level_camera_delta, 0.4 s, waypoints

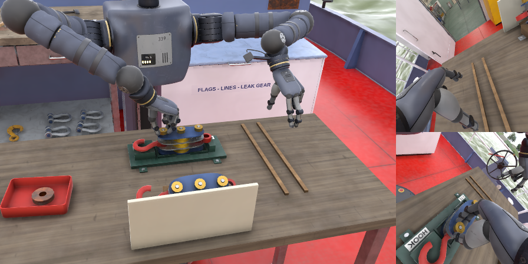R -81 641 1010, -1 100 0, 86 0 50, 18, tips 15 30 124, 24 63 126, 6 62 125, -10 43 56, -22 42 51. L 280 591 1042, 0 100 -2, -48 2 88, 96, tips 16 12 123, 24 -106 124, 7 -106 126, -10 -40 66, -21 -39 60. Base. Camera 734, 2 54 84, 100 -4 0

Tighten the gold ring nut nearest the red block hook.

R499499500500472499506t500496500i500504500m500504500r500500500l501499501 L500500501t500500500i500500500m500500500r500500500l500499499 B500500500
